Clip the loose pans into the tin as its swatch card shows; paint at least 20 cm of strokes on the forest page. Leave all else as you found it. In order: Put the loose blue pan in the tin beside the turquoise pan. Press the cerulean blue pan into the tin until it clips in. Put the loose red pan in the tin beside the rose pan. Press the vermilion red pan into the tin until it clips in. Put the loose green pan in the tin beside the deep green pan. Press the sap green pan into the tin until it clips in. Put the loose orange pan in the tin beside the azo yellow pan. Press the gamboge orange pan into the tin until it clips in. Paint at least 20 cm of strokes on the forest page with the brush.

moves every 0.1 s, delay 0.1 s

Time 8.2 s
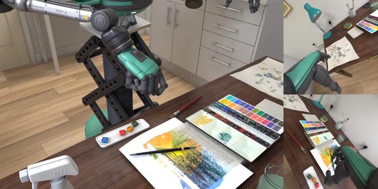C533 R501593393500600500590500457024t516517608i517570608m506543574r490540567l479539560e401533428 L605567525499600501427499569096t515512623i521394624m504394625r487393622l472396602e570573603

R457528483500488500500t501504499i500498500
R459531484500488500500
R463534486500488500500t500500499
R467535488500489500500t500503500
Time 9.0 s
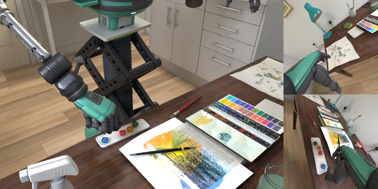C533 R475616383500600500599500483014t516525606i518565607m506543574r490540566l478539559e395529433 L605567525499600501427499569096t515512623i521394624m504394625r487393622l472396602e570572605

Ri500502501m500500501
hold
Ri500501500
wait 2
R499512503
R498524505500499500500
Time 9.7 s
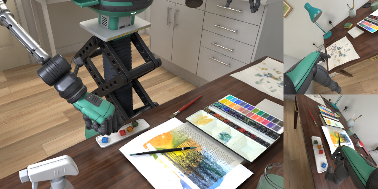C533 R475616383500600500599500483014t517527606i518567608m506543575r490540566l479539560e395530433 L605567525499600501427499569096t515512623i521394624m504394625r487393622l472396602e570572605

R498527504
R499519501
R500511501
R500504500
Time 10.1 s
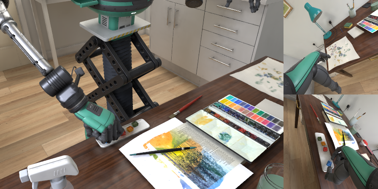C533 R474626384500600500599500484014t517527606i518567608m506543575r490540566l479539560e397533431 L605567525499600501427499569096t515512623i521394624m504394625r487393622l472396602e570572605

hold
hold
R500500500t500502500i500497500
Rt500505500i500495500
hold
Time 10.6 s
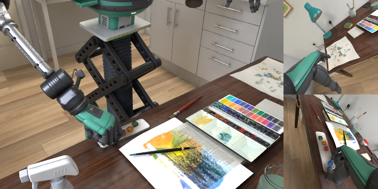C533 R474627384500600500599500484012t517528606i518565608m506543575r490540566l479539560e397533431 L605567525499600501427499569096t515512623i521394624m504394625r487393622l472396602e570572605

Ri500495500
Rt500502500i501495500
Rt500502500i501495500
Rt500498500i500499500
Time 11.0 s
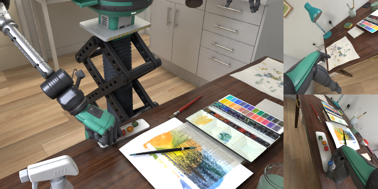C533 R474627384500600500599500484005t517532606i518560608m506543575r490540566l479539560e397533431 L605567525499600501427499569096t515512623i521394624m504394625r487393622l472396602e570572605

Rt500501499i500498498m500500498r500500499l500501499
Rm500500497r500500497l500500497
Rt501504499i501497499m500500497
Rt500503499m500500497r500500497l500500497
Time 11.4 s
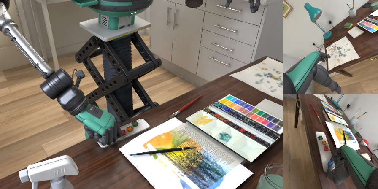C533 R474627384500600500599500484005t517532606i518560608m506543572r490540564l479539558e397533431 L605567525499600501427499569096t515512623i521394624m504394625r487393622l472396602e570572605

Rt500502499m500500497r500500497
Rm500500497l500501498
Ri500496498m500500497r500501498
R500497500
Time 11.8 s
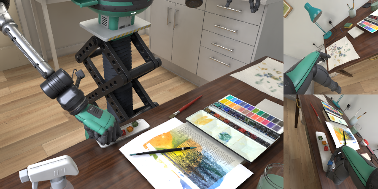C533 R474626384500600500599500484005t518532606i519560608m506543568r490540561l479540555e397533431 L605567525499600501427499569096t515512623i521394624m504394625r487393622l472396602e570572605

R501491501
R506479502501502500500
R514468504502505500500
R527463509503509500500
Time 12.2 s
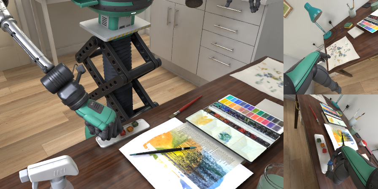C533 R476621385500600501598500483005t518532607i518560608m506543567r490541560l479540554e397531432 L605567525499600501427499569096t515512623i521394624m504394625r487393622l472396602e570572605

R537465513504511501500
R547475516505512501500
R552485518505512501500
R555492519505512500500
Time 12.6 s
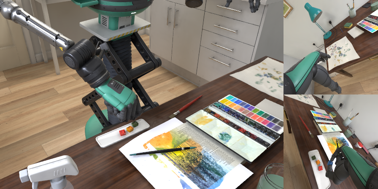C533 R491609390499600507595503468005t518532607i518560608m506543567r490541560l479540554e398531431 L605567525499600501427499569096t515512623i521394624m504394625r487393622l472396602e570572605

R555494519504513500500
R554496520504513500500e534525481
R554497520505513501500
R554499520505512501500
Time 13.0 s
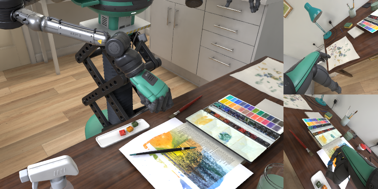C533 R516607399500599514587507451005t518532607i518560608m506543567r490541560l479540554e413544421 L605567525500600501427499569096t515512623i521394624m504394625r487393622l472396602e570572605

R554502520505512501500
R555503520504512500500
R554504519504513500500
R554505520504512501500e554518496
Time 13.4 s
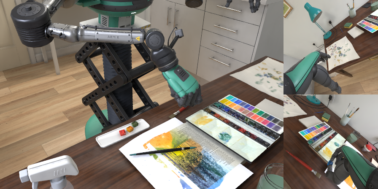C533 R538608408502598521577512438005t518532607i518560608m506543567r490541560l479540554e433554417 L605567525499600501427499569096t515512623i521394624m504394625r487393622l472396602e570572605

R553506520504512501500e556515500
R552509519503511501500e554514504
R547513518503509500500e549514508
R536514514502506500500
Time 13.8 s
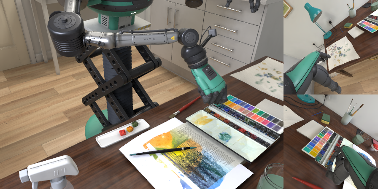C533 R559611416504596526567517427005t518532607i518560608m506543567r490541560l479540554e455560418 L605568525499600501427499569096t515512623i521394624m504394625r487393622l472396602e570572605

R524513509
R512509505
hold
hold
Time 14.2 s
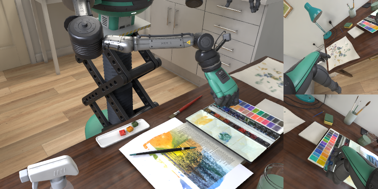C533 R566615418505596527565517426005t518532607i518560608m506543567r490541560l479540554e462562421 L605567525499600501427499569096t515512623i521394624m504394625r487393622l472396602e570572605

hold
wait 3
R501501499
R502503499
R502504499499499499500
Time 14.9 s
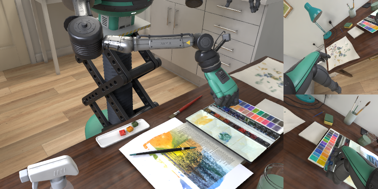C533 R566615418505596527565517426005t518532607i518560608m506543567r490541560l479540554e462563421 L605567525499600501427499569096t515512623i521394624m504394625r487393622l472396602e570572605

R502503499
R501503499
R501504500
R500505500
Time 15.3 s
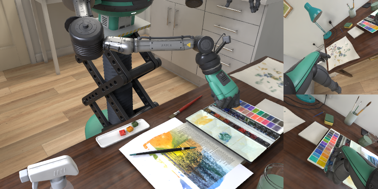C533 R567617418506596526566516426005t518532607i518560608m506543567r490541560l479540554e462563421 L605567525499600501427499569096t515512623i521394624m504394625r487393622l472396602e570572605

R500504500
hold
R499502500
R499501499
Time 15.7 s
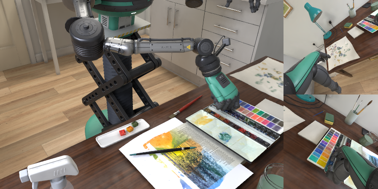C533 R567619418506596526566516426005t518532607i518560608m506543567r490541560l479540554e462564422 L605567525499600501427499569096t515512623i521394624m504394625r487393622l472396602e570572605

R499501498
R499500498499501500500
R499500499496501501500
R500500501490501502500
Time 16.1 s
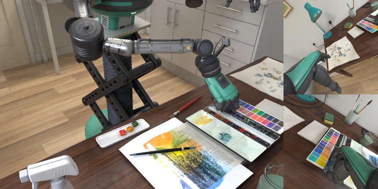C533 R567619417506597525565515426005t518532607i518560608m506543567r490541560l479540554e462564422 L605567525499600501427499569096t515512623i521394624m504394625r487393622l472396602e570572605

R500501501485501503500
R501501502484501503500
R501500502485501503500
R500500502490500502500
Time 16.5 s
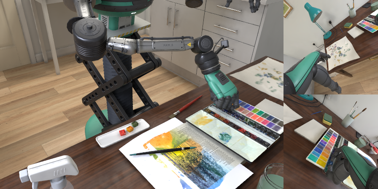C533 R567620417502600506564503423005t518532607i518560608m506543567r490541560l479540554e465564423 L605567525499600501427499569096t515512623i521394624m504394625r487393622l472396602e570572605

hold
hold
hold
Rt499501499i500498499
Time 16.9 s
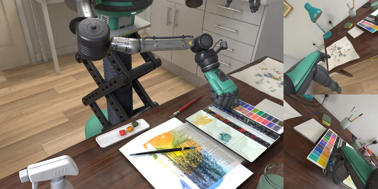C533 R567620417501600500564499423005t518532607i518560608m506543567r490541560l479540554e466564423 L605567525499600501427499569096t515512623i521394624m504394625r487393622l472396602e570572605

Rt499500500i500499500
Rt500499500i500501500
Rt500498500i500502500
Rt500497500i499504500
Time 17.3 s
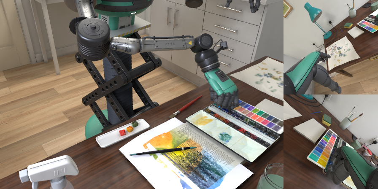C533 R567620417501600500564499423005t518532607i518560608m506543567r490541560l479540554e466564423 L605567525499600501427499569096t515512623i521394624m504394625r487393622l472396602e570572605

Ri499504500m500500504r500500502l500500502
Rm500500505r500499504l500500503
Rm500500505r500499505
Rm500500503r500499503l500500502
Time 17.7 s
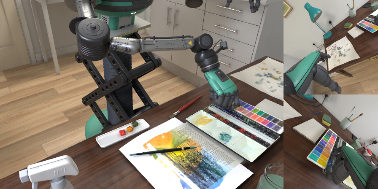C533 R567620417501600500564499423010t518529607i517565608m506543571r490540563l478540557e466564423 L605567525499600501427499569096t515512623i521394624m504394625r487393622l472396602e570572605

Rm500500502r500500502
R499497501502500502500l500500501
R498494503506500505500
R496492505509500507500e506491498
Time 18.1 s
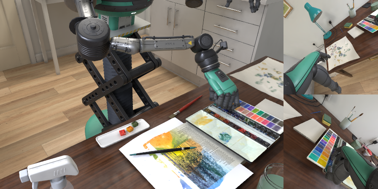C533 R566619417499600502564502423010t518529607i517565608m506543573r490540566l478540558e466564423 L605567525499600501427499569096t515512623i521394624m504394625r487393622l472396602e570572605

R493495509510500508500m500501501l501499501
R493498509509500507500
R494503507506500505500
R497504503503500503500
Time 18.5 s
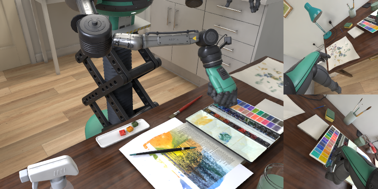C533 R563618421489598514563518424011t518529607i517565608m506544574r490540566l479539559e468562422 L605567525499600501427499569096t515512623i521394624m504394625r487393622l472396602e570572605

R499504501
R500503500
R500502500
R499502500
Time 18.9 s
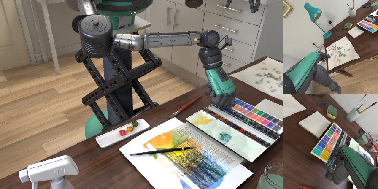C533 R563619421487598516562520425011t518529607i517565608m506544574r490540566l479539559e468562423 L605568525499600501427499569096t515512623i521394624m504394625r487393622l472396602e570572605

hold
hold
hold
Ri500501500
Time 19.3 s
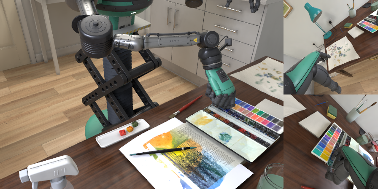C533 R563619421488598516562520425011t518529607i517565608m506544574r490540566l479539559e468562423 L605567525499600501427499569096t515512623i521394624m504394625r487393622l472396602e570572605

R497494499500497499500t500499500i500502500
R493481497500492499500
R485472494499486498500t500498500i500502500
R476473490499483497500
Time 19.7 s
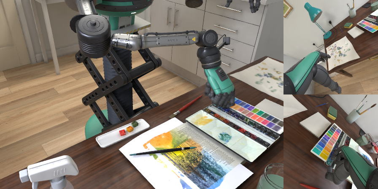C533 R561615420488598514568519429012t518528607i518566608m506544574r490540566l479539559e463560420 L605568525499600501427499569096t515512623i521394624m504394625r487393622l472396602e570572605

R467481487500481496500
R460488484500480497500
R456494483500480497500
R455495483500481497500e447482497
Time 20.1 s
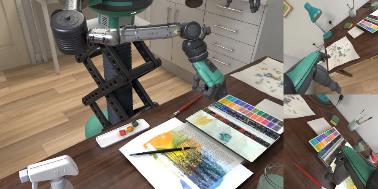C533 R549608416489599510583515447014t518527607i518567608m506544574r490540566l479539559e449557417 L605567525499600501427499569096t515512623i521394624m504394625r487393622l472396602e570572605

R455497483500481497500e449481501
R455498482500481497500
R455501482500480497500
R455503482499480497500
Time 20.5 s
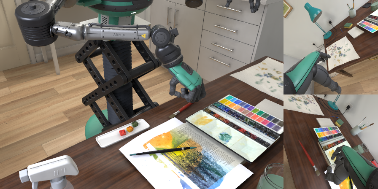C533 R529607408491599506596510474014t518527607i518567608m506544574r490540566l479539559e424548418 L605567525499600501427499569096t515512623i521394624m504394625r487393622l472396602e570572605

R455505482499481497500
R456507483500481497500
R456509483500480497500
R456510483499480497500
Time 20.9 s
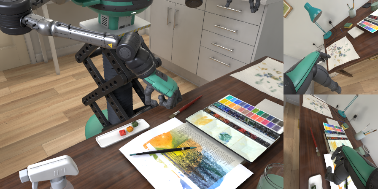C533 R513609401494600503600506497014t518527607i518567608m506544574r490540566l479539559e413544421 L605567525499600501427499569096t515512623i521394624m504394625r487393622l472396602e570572605

R456511482499480497500
R456511483500480497500
R461510485500482497500
R469508488499486498500
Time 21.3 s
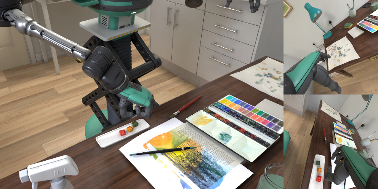C533 R494614393498600501596501528014t518527607i518567608m506544574r490540566l479539559e405539425 L605567525499600501427499569096t515512623i521394624m504394625r487393622l472396602e570572605

R480505492499491499500
R490502497500495499500
hold
R500500500
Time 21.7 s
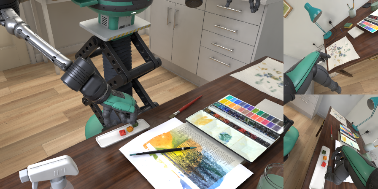C533 R487616390501600500592500538014t518527607i518567608m506544574r490540566l479539559e404539426 L605567525499600501427499569096t515512623i521394624m504394625r487393622l472396602e570572605

hold
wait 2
R499509502500501501500
R498517503
R498521503
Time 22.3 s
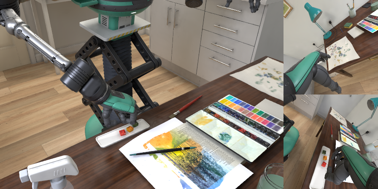C533 R486618391500600500592500538014t518527607i518567608m506544574r490540566l479539559e405540426 L605567525499600501427499569096t515512623i521394624m504394625r487393622l472396602e570572605

R499518502
R499515502
R499511501
R500507500
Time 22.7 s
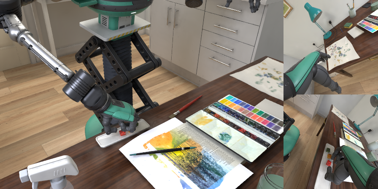C533 R486625391500600500592500538014t518527607i518567608m506544574r490540566l479539559e406542425 L605567525499600501427499569096t515512623i521394624m504394625r487393622l472396602e570572605

R500503500
hold
Ri499500501
Rt500503500i500498501
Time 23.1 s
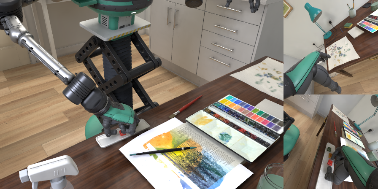C533 R486626391500600500593500538014t518527607i518567607m506544574r490540566l479539559e406542425 L605567525499600501427499569096t515512623i521394624m504394625r487393622l472396602e570572605

Rt500505500i500496501
Ri500496501
Rt500503500i500496501
Ri501496501
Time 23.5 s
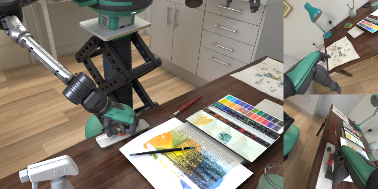C533 R486626391500600500593500538008t518531607i518563607m506544574r490540566l479539559e406542425 L605568525499600501427499569096t515512623i521394624m504394625r487393622l472396602e570572605

Rt500502500i501496501
Rt500502500i501495500
Rt500500499i500499499
Rt500502498i500497498m500500498r500500498l500500498
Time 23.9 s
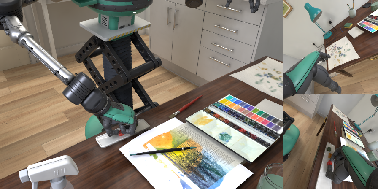C533 R486626391500600500593500538005t518532607i519560608m506544574r490540566l479539559e406542425 L605567525499600501427499569096t515512623i521394624m504394625r487393622l472396602e570572605

Ri500498498m500500497r500500497
Rt500503498i500497499m500500497l500500497
Rm500500497r500500497
Rm500500497r500500497l501501498
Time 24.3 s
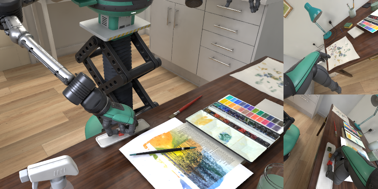C533 R486626391500600500593500538005t518532606i518560608m506544572r490540563l479539557e406542425 L605567525499600501427499569096t515512623i521394624m504394625r487393622l472396602e570572605

Rm500500497l500501498
hold
Rm500500498r499501499l500501499
R500498500
R501492500500501500500
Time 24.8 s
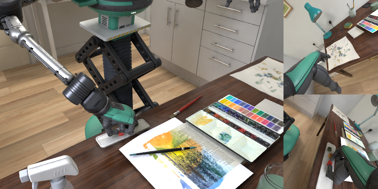C533 R486626391500600500593500538005t518532606i518560608m506544567r490540560l479541554e406542425 L605567525499600501427499569096t515512623i521394624m504394625r487393622l472396602e570572605

R506481499500504500500i501496498m500500499r500501499l500500499
R512470498501507501500
R521466498503512501500
R530468497504516502500
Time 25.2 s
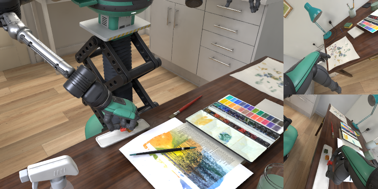C533 R488620391499600501594500533005t518533606i518560608m506544566r490541559l478541553e405540426 L605567525499600501427499569096t515512623i521394624m504394625r487393622l472396602e570572605

R539476497504519502500
R544483496504519502500
R547490497504519501500e524511488
R548494496504520501500
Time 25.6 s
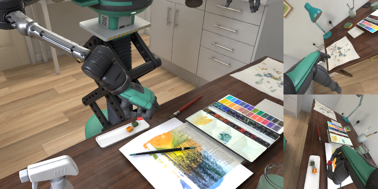C533 R505609390498600508600502507005t518533606i518560608m506544566r490541559l478541553e412544422 L605567525499600501427499569096t515512623i521394624m504394625r487393622l472396602e570572605

R548496496503520502500
R548497496503520502500
R548497496503519502500
R549499496504519502500
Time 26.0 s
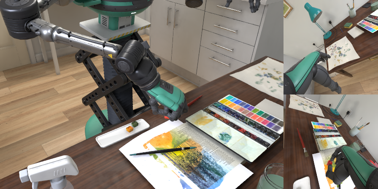C533 R524607389498599514598505479005t518533606i518560608m506544566r490541559l478541553e426549417 L605567525499600501427499569096t515512623i521394624m504394625r487393622l472396602e570572605

R548501497504519502500
R548503497503520502500
R548504496503520501500e545504498
R548504496503520501500
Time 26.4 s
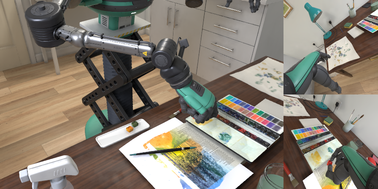C533 R541607388499598519590509458005t518533606i518560608m506544566r490541559l478541553e440552415 L605567525499600501427499569096t515512623i521394624m504394625r487393622l472396602e570572605

R547505496503519502500
R547507497503519502500
R546510496503518502500
R543512496503515501500
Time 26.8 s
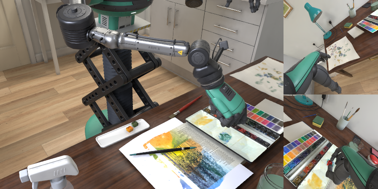C533 R563609386504597525573514434005t518533606i518560608m506544566r490541559l478541553e466553418 L605567525499600501427499569096t515512623i521394624m504394625r487393622l472396602e570572605

R533515498501509501500
R523514499500504500500
R511510499
hold
